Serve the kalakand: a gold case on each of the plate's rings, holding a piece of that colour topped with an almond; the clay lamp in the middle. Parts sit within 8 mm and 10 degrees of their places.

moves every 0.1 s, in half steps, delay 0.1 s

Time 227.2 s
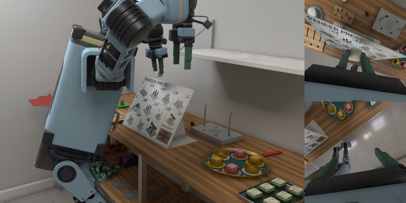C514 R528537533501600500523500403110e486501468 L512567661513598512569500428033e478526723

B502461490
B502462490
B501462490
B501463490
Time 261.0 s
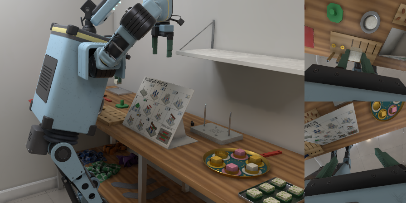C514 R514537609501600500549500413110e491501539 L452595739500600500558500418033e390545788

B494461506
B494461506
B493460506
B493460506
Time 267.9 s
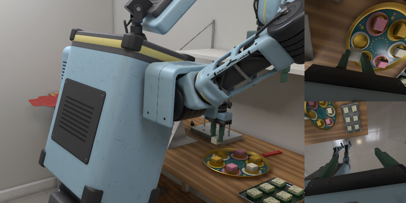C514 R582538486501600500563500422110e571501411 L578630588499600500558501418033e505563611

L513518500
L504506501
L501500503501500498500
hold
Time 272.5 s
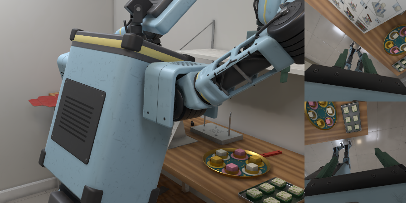C514 R582537486501600500563500422110e571501411 L503566609500600499588500453042e436535640

B501502499
B501505498
B501508497
B502511496
B503513495
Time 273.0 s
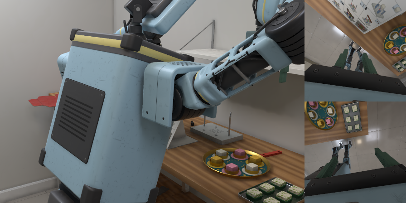C514 R580537488501600500562500422110e569501413 L502566612500600500588500452042e435535643

B503516495
B504518494
B505520493
B505522492
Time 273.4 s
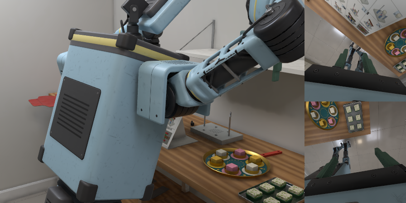C514 R577537492501600500561500421110e564501419 L501566617500600500587500451042e435535651

B505524491
B505527490
B506529490
B507530489
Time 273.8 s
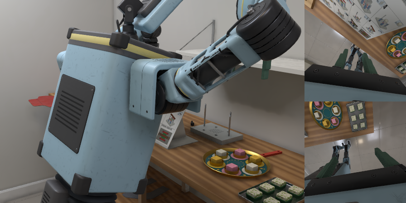C514 R572537499501600500559500419110e556501427 L499566626500600500586500448042e434535662

B507532488
B507533488
L500500500 B507534487
B508535487
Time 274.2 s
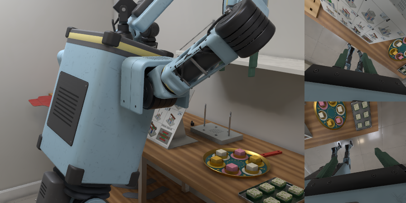C514 R565537509501600500556500417110e546501437 L497566639500600499584500445042e433535677

B508537487
B508538486
B508538486
B509539486
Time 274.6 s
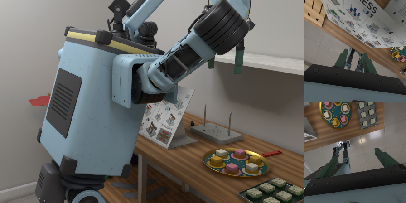C514 R557537522501600500551500414110e536501449 L495566655500600499581500441042e433535694

B509539486
B509539486
B509539486
B508539485
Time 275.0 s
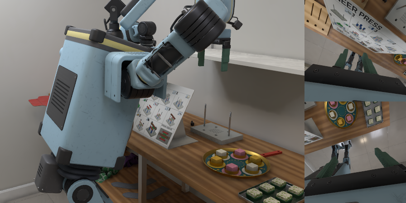C514 R550537534501600500548500412110e526501463 L494566670500600499578500438042e434535712

B508539486
B508538486
B508537486
B508536487
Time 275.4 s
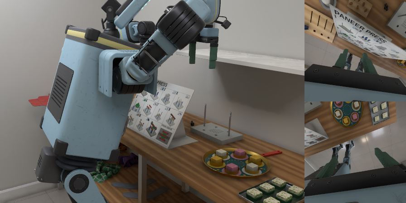C514 R544537545501600500544500410110e516501476 L494566682500600499576500435042e435535729

B508535488
B508534488
B507533488
B506531488
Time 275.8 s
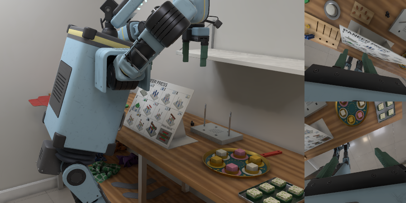C514 R539537557501600500541500409110e509501488 L494566696500600499573500432042e437535744

B506529489
B506527490
B506526491
B505524492
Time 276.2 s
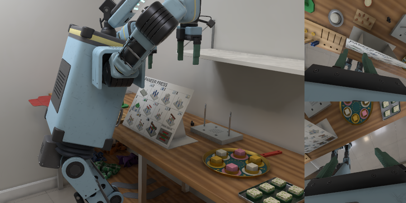C514 R535537566501600500538500407110e502501498 L494566706500600499571500430042e439535756

B504521492
B504519493
B504517494
B503514495
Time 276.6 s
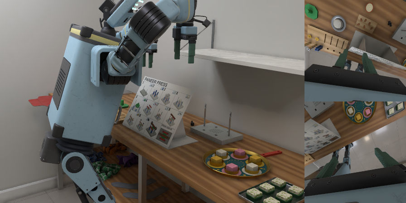C514 R532537573501600500536500407110e498501506 L495566714500600499570500428042e441535765

B502511495
B502509496
B502507498
B501504499
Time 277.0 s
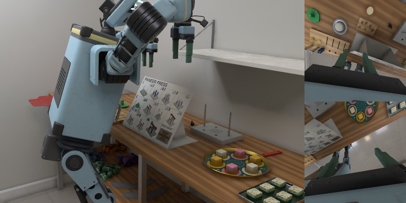C514 R530537576501600500534500406110e496501509 L495566718500600499569500427042e442535769

hold
hold
L501502498500500500497
L507514504500496500500
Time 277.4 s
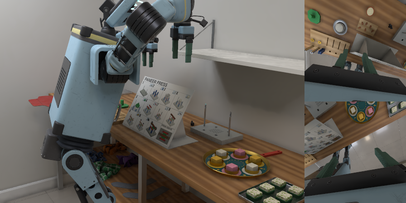C514 R530537577501600500534500406110e496501510 L495567719500600499568500427042e442535770

L517530512500488500496
L534558519500478500500
L546582525500472500497
L554596528500468500500
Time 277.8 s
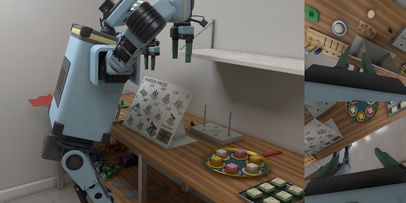C514 R530537577501600500534500406110e496501510 L501576722500600500577500436035e443540770

L558604529501466498497
L552610527501468498500e518538495
L543616524501472498497e516538495
L534618519501478498500e514542494
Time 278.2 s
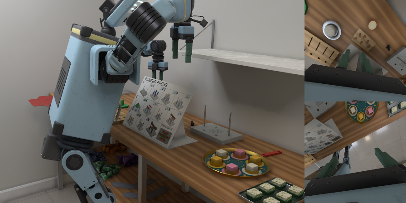C514 R531537577501600500534500406110e496501510 L512600729500600500590500456029e447549769

L525622512500484500497e517544493
L518618508501490498500
L511608504499494497497
L506580502
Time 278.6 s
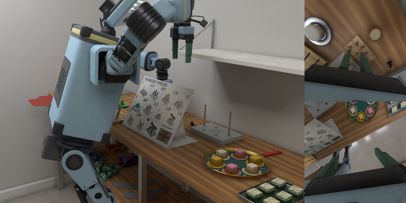C514 R531538577501600500534500406110e496501510 L517626731500600500594501466023e450559767

L502550501
L502522501
hold
L500500500
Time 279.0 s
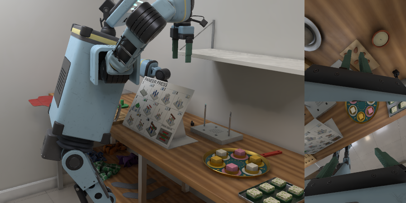C514 R530537577501600500534500406110e496501510 L518636732500600500594500467023e451562767

hold
L500502500
L502512501500498500500
L502522501
L502530501500498500500
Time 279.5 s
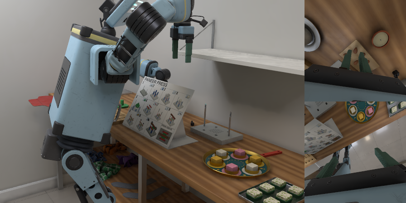C514 R530537577501600500534500406110e496501510 L518637732500600500595500468023e451563766

L502530501
L501524498
L501516498
L500508500
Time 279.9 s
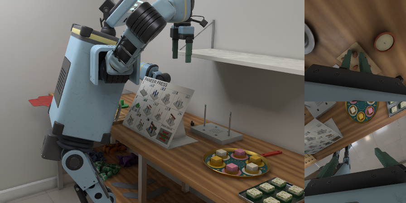C514 R531537577501600500534500406110e496501510 L518643732500600500595500468023e452566765

L500504500500500500497
hold
L500500500500500500497
hold
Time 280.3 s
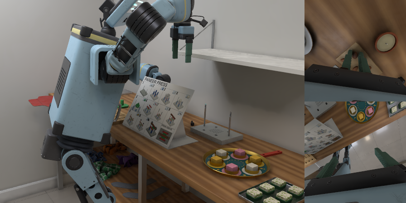C514 R530537577501600500534500406110e496501510 L518644732500600500595500468017e452566765

L499500502500500500497
hold
L500500500500500500497
hold
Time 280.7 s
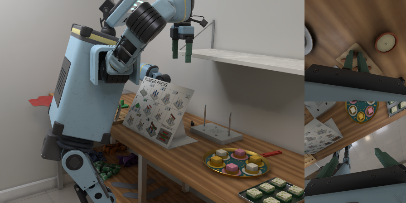C514 R530537577501600500534500406110e496501510 L518644732500600500595500468013e452566765

L500498500
L500486500500500500496
L500466500500500500509
L498436499e496468507
L496412501e493456510
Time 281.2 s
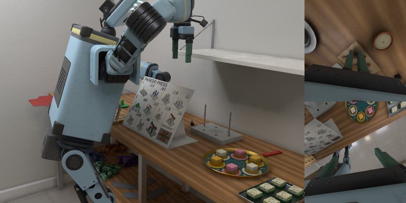C514 R531537577501600500534500406110e496501510 L518636732500600500595500468013e451562766

L491396501e488454511
L485388500e484456512
L481382500502498501500e480454510
L472386502e478456510
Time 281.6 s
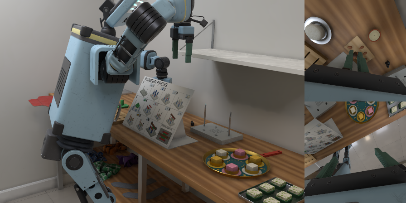C514 R530537577501600500534500406110e496501510 L514608732501600501595499469014e447552769

L464388501e472458510
L454394500499498502500e468462509
L442398496
L430408488499496502500
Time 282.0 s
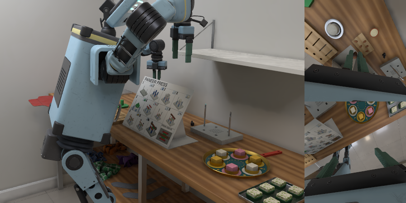C514 R531537577501600500534500406110e496501510 L505588731501600500595500470014e439543771

L421422471
L421434452501496503500
L429444440502496501500
L445452436500496500500
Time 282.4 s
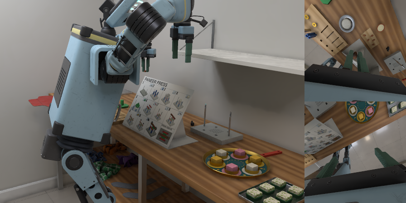C514 R530537577501600500534500406110e496501510 L489572722501600501596500473014e434538772

L462466448497496501500e513474494
L479480466e510478495
L493492483
hold
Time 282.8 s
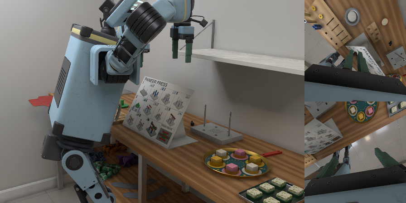C514 R531538577501600500534500406110e496501510 L483567714500600500597500474014e436533771

L501500498500500500500
hold
hold
B500499500
B500497499
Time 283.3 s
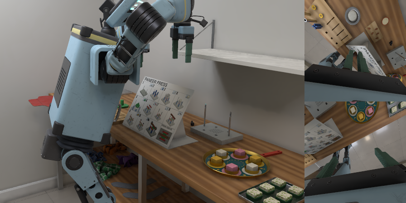C514 R531537577501600500534500406110e496501510 L483567713500600500597500474014e436533770

B500494498
B499491497
L501500498 B499488496
B499485496
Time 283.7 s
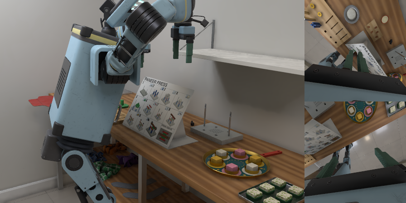C514 R531537573501600500533500406110e496501505 L485567710500600500596500474014e438533767

B499483495
B499481494
B498479494
B498477494
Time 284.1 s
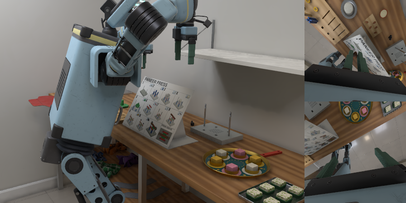C514 R533537562501600500532500405110e497501496 L489567699500600500596500472014e443533759

B498475492
B498473491
B498471491
B498469491
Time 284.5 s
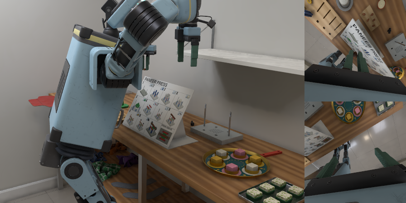C514 R534537549501600500529500404110e496501483 L494567688500600500595500469014e449533747

B497467491
B497466490
B497465489
B498464489
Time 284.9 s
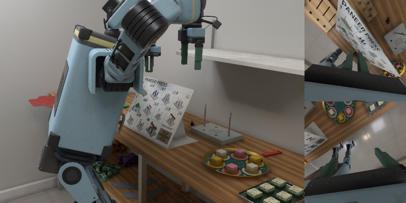C514 R535537531501600500526500404110e496501467 L500567671500600500594500467014e457533732

B498463489
B497462489
B497461489
B497461489
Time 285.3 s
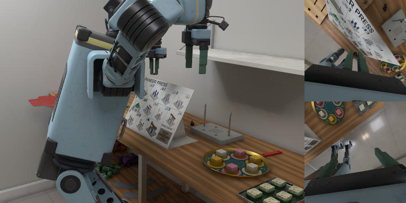C514 R537537512501600500523500403110e495501449 L506567653500600500593500463014e465533715

B497461488
B497461488
B497461488
B497461489
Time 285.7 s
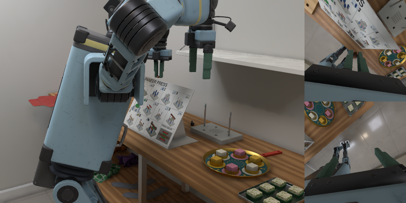C514 R537537491501600500520500402110e493501430 L511567633500600500592500460014e473533697

B497462489
B497462489
B497463489
B497464489
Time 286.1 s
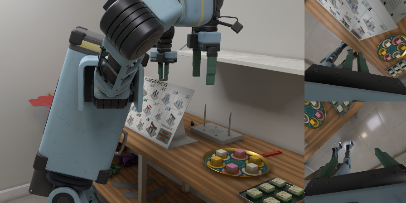C514 R537537469501600500516500401110e491501412 L516567612500600500590500456014e480533679

B497465489
B497467490
B497468491
B498470491
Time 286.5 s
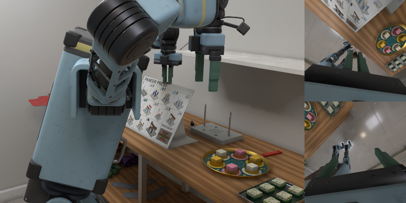C514 R536537454501600500513500401110e488501395 L519567597500600500589500454014e485533663

B498471491
B498473492
B498475493
B498477493
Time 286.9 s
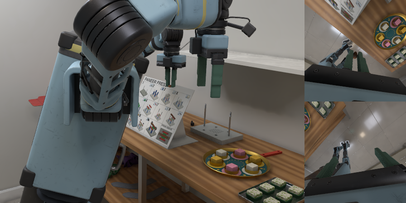C514 R535538439501600500511500401110e485501383 L522567583500600500588500452014e490533650

B499479494
B499482495
B499484495
B499487496
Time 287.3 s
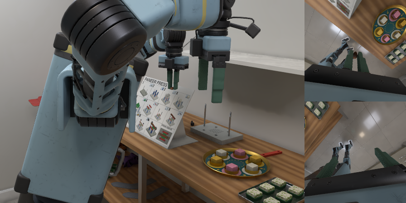C514 R534538429501600500509500400110e483501374 L524567573500600500587500450014e492533641

B499489497
B499492497
B500494498
hold
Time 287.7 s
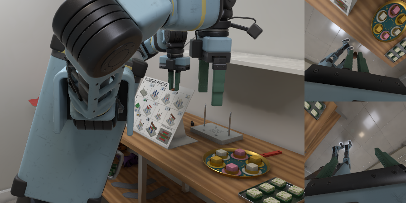C514 R533537425501600500508500400110e482501369 L524567569500600500586500450014e494533637

hold
hold
hold
hold
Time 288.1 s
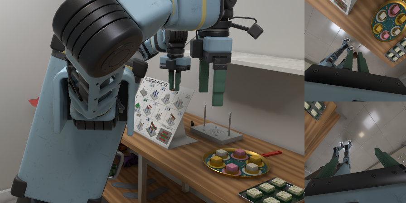C514 R533537425501600500508500400110e482501369 L524567570500600500586500450014e494533637

hold
hold
hold
L511510504
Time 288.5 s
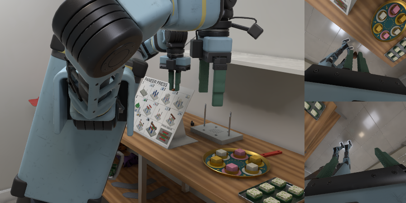C514 R533537425501600500508500400110e482501369 L524567569500600500586500450014e494533637

L529522507
L555542513500498500500
L576560518500496500500
L589572522
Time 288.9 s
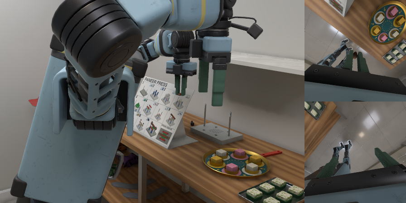C514 R533537425501600500508500400110e482501369 L535575572499600500587501451014e496538636

L598574523498498499500
L598576523499496497500e530528484
L600578523501496498500e533524481
L600576523501496498500e539526477
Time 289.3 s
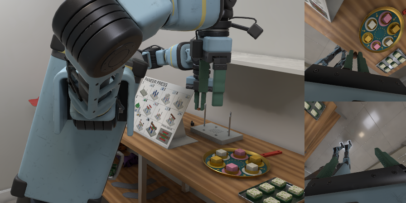C514 R533537425501600500508500400110e482501369 L559594578499600500588501453014e503545633

L600578523e540528473
L599580525501498498500
L601574526499496497500
L598578523
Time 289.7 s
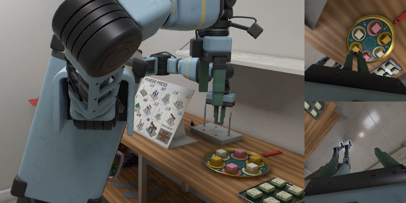C514 R533537425501600500508500400110e482501369 L578610584499600500589501455014e513552626

L598578523501496498500
L592578521501496498500
L581574517e548530436
L555558511
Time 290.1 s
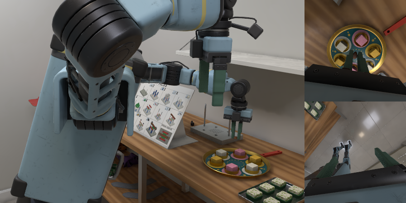C514 R533537425501600500508500400110e482501369 L597627588499600500590501457014e525559612

L529538507501498498500
L511518504
hold
hold
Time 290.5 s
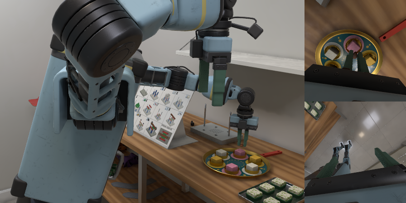C514 R533537425501600500508500400110e482501369 L600632589500600500591500458014e527562608

hold
L498506508
L496510513
L496516513
L498520508
